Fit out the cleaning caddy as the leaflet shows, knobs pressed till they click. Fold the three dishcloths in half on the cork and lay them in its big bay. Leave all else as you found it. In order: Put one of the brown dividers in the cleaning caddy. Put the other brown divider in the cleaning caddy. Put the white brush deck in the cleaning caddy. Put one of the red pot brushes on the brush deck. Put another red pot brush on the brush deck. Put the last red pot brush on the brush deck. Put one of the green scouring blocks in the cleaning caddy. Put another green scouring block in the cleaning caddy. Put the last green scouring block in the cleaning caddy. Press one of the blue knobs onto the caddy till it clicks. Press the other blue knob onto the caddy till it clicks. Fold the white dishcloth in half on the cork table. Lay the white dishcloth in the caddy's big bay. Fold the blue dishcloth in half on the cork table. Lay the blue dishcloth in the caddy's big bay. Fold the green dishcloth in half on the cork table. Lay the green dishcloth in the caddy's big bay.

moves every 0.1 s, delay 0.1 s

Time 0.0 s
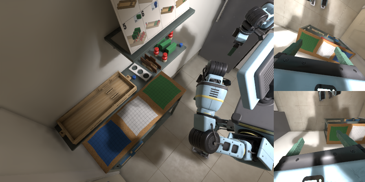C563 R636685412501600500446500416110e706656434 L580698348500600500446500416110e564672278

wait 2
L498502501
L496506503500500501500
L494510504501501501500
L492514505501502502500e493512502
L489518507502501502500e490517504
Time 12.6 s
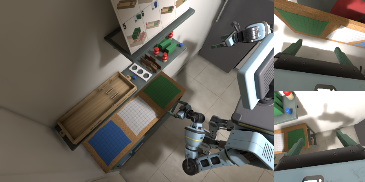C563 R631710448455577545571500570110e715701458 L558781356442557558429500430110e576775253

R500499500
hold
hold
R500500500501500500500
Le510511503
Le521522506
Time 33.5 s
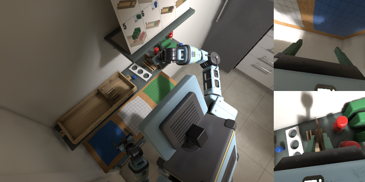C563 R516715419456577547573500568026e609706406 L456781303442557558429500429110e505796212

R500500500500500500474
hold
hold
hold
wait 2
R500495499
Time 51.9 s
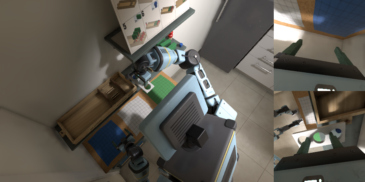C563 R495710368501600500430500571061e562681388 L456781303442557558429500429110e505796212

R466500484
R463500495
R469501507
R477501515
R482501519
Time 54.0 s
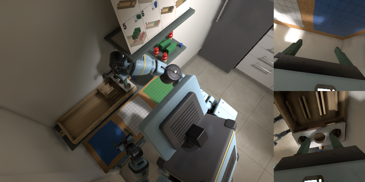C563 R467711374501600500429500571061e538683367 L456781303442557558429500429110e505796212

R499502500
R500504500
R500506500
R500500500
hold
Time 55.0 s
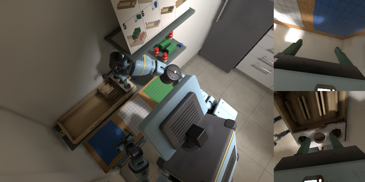C563 R467712374501600500429500571061e538684368 L456781303442557558429500429110e505796212

hold
R501500501
R501501501
R501503500
R500505500
R500505500
R500505500
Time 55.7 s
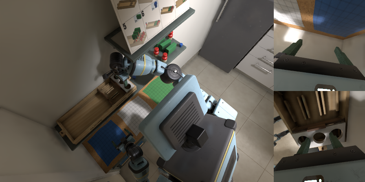C563 R467714374501600500429500571061e539684369 L456781303442557558429500429110e505796212

R500505500
R500505500
R500505500
R500505500
R500505500
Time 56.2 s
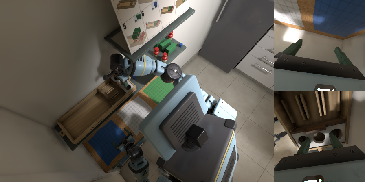C563 R467717374501600500429500571061e540686371 L456781303442557558429500429110e505796212

R500505500
R500505500
R500500500
hold
hold
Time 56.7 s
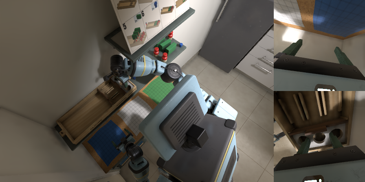C563 R467718374501600501429500571061e540686371 L456781303442557558429500429110e505796212

hold
hold
hold
R500500500500500500517
hold
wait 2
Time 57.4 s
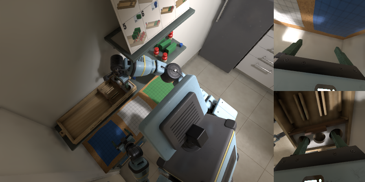C563 R467718374501600501429500571078e540686372 L456781303442557558429500429110e505796212

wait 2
R500492500
R500485500
R500482500
R500484500
R500490500
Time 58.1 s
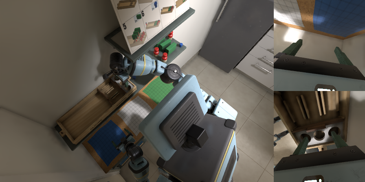C563 R467712374501600500429500571078e538683367 L456781302442557558429500429110e505796212

hold
R500500500
hold
R501499500500500501500
R507498495500504503500
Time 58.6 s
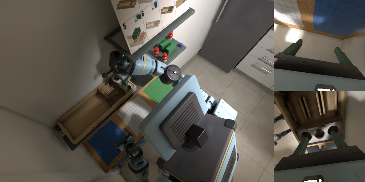C563 R467710374500600501429500571078e538683367 L456781303442557558429500429110e505796212

R514498489500509505500
R519497486500512507500
R522496483500514509500
R525496480500515509500
R526496479499516509500
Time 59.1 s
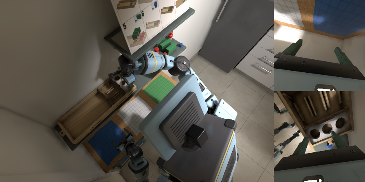C563 R477709366487599503447491585078e554681383 L456781303442557558429500430110e505796212

R526496484499516510474
R525498499500516509500
R525498514500515508500
R525498521499515508500e537502518
R524498522499515509500e537502516
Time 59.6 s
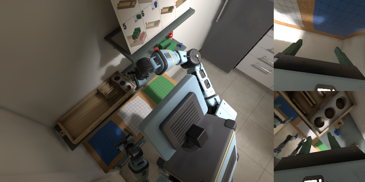C563 R491707367472596508476485596052e572681393 L456781303442557558429500430110e505796212

R524498521500515509500
R525498521500515508500
R525498522500514508500
R525498522500514508500
R525498521500515508500e529514509
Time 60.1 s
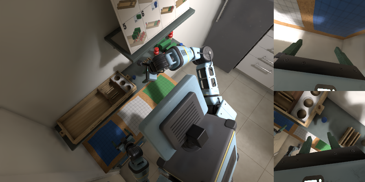C563 R504706379460590517506484598052e591684400 L456781303442557558429500430110e505796212

R525498522500515509500e528517508
R525498522500515509500e530515506
R525497522500515508500e531511504
R525497522501514508500
R526498522501514508500
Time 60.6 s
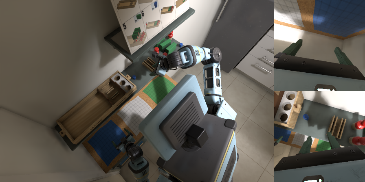C563 R518705391452582530535487593052e608692403 L456780303442557558429500430110e505796212

R526499522500515508500e525519502
R526498522500515509500
R526498522500515509500
R526497522500515509500
R526498522500515508500
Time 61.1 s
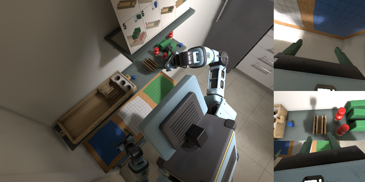C563 R532704403449574544561495579052e622701403 L456781303442557558429500430110e505797212

R525499523500513507500
R519501525500508504500
R513502527
R510503527
R509503525
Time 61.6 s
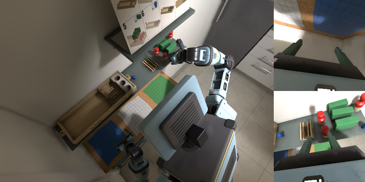C563 R541704417450571550571500571052e632707401 L456781303442557558429500429110e505797212

R506502515
hold
hold
hold
R500500500
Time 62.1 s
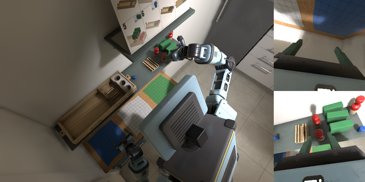C563 R543705420450571550571500571052e634709400 L456781302442557558429500429110e505797212

R499501501500500500494
R496505503
R494509506
R492511507
R492511507
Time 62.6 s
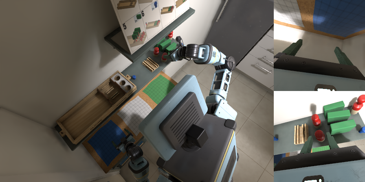C563 R541708422450571550571500571046e633709400 L456781303442557558429500429110e505797212

R492510507500500501500
R493509507
R496505504
R499502501
hold
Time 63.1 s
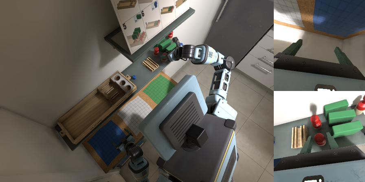C563 R538712425450570550571500571046e633710401 L456781303442557558429500429110e505797212

hold
R500500500500500500494
hold
R500500500500500500494
hold
R500500500500500500494
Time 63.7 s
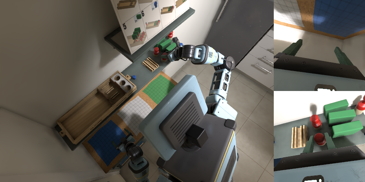C563 R538712425450570550571500571035e633710401 L456781303442557558429500429110e505797212

hold
R500500500500500500494
hold
R500500500500500500494
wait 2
R500490500
R499481499
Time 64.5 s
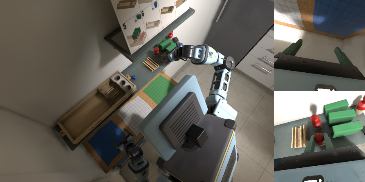C563 R538710425450570550571500571030e632709401 L456781303442557558429500429110e505797212

R492477493500501499500e485485504
R482478488
R469483485500500500500
R458491485
R453495484
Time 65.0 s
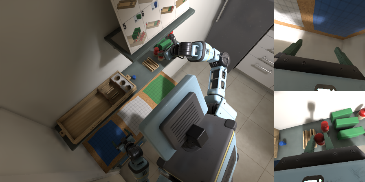C563 R526701419451571550571500570030e618700404 L456781303442557558429500429110e505796212

R452495484
R453494484e457481499
R454494484e458481496
R454494484
R454495484
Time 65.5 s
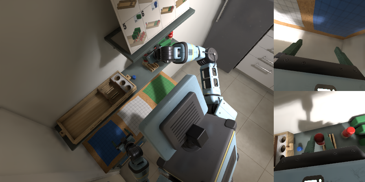C563 R500698410451571550571500570030e594691403 L456781303442557558429500429110e505796212

R458497484
R464499484
R467500484
R468500485
R467500485
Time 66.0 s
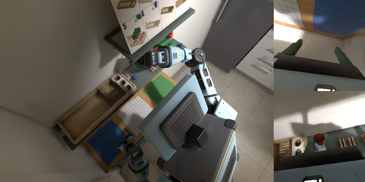C563 R480697402451571550571500570030e575687397 L456781303442557558429500429110e505796212

R467500483e470492484
R467500477e469491481
R467499472
R467500469
R469502470
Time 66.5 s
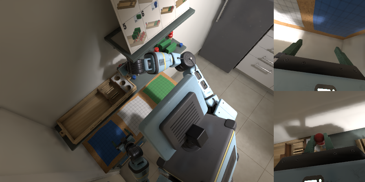C563 R462697389451571550571500570030e557683386 L456781303442557558429500429110e505797212

R481507481
R494511494
R500508501
hold
hold
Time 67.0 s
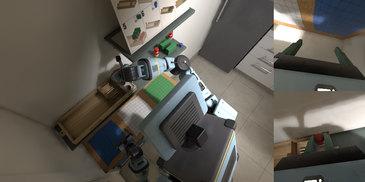C563 R457700384450571550571500570030e553684383 L456781303442557558429500429110e505797212

hold
hold
R499501501
R498501502
R499503502
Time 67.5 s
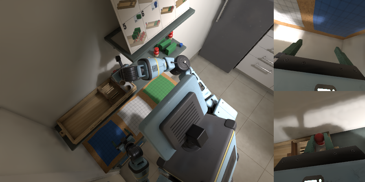C563 R457701384450571550571500570030e552685383 L456781303442557558429500429110e505797212

R500505500
R500506500
R500505500
R500505500
R500506500
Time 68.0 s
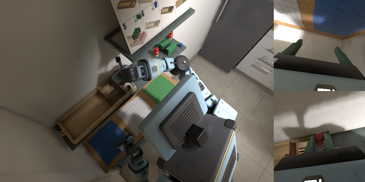C563 R457703384450571550571500570030e552686384 L456781303442557558429500429110e505797212

R500506500
R500506500
R500506500
R500506500
R500506500
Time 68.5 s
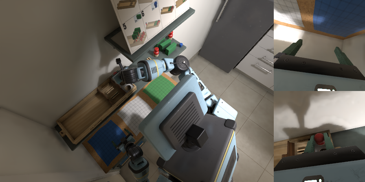C563 R456707384450571550571500570030e553687385 L456781303442557558429500429110e505797212

R500506500
R500505500
R500505500
R500505500
hold
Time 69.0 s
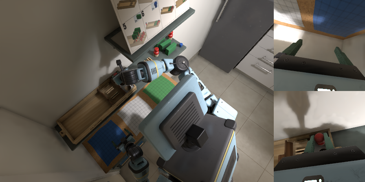C563 R457709384450570551571500570030e553689386 L456781303442557558429500429110e505797212

R500500500
hold
hold
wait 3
R500500501500500500512
hold
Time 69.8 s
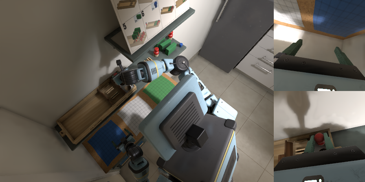C563 R457709384450571550571500570031e553689386 L456781303442557558429500429110e505797212

hold
hold
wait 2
R505493495
R510487489
R512483487
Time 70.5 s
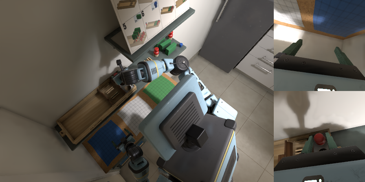C563 R458707383450571550571500570042e554687386 L456781303442557558429500429110e505797212

R511485488
R506490493
hold
hold
R500501500
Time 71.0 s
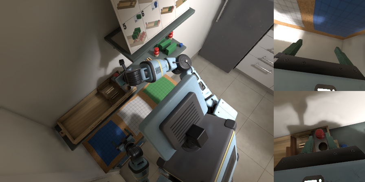C563 R461702379450571550571500570042e555685385 L456781303442557558429500429110e505797212

R503501502500500500508
R517500512
R532500523
R540500529
R541501530
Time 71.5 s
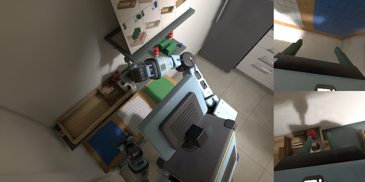C563 R473702387450570550571500570050e566687393 L456781303442557558429500430110e505797212

R540501529
R540501528e542507517
R540500529e543507514
R540500529e543509512
R540501529
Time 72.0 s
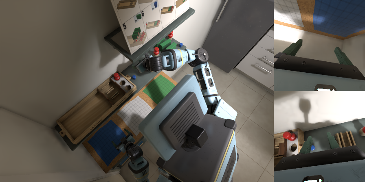C563 R495703403450571550571500570050e588692402 L456781303442557558429500430110e505797212

R540500529
R540501529
R540501528
R540501529
R538501528
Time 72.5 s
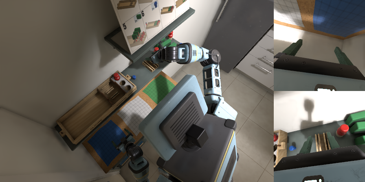C563 R516703419450571550571500570050e610699405 L456781303442557558429500430110e505796212

R529503526
R520504523
R515505522500500499500
R513505520
R508503513
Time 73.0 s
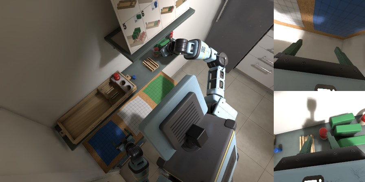C563 R528705431450571550571500571050e621705404 L456781303442557558429500429110e505796212

R503501505
hold
hold
R497504503500500500496
R494509506e499499500
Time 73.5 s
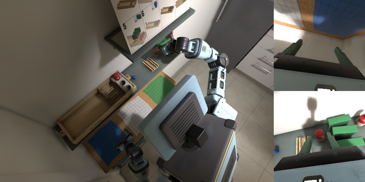C563 R528706433451571550571500570047e622705404 L456781303442557558429500429110e505796212

R492511507e499499500
R493509507
R493509507
R493509506
R496506504
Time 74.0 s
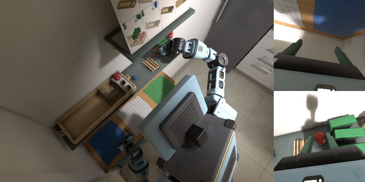C563 R524711437451571550571500570046e620706404 L456781303442557558429500429110e505797212

R499502501
R500500500
hold
R500500500500500500494
hold
R500500500500500500494
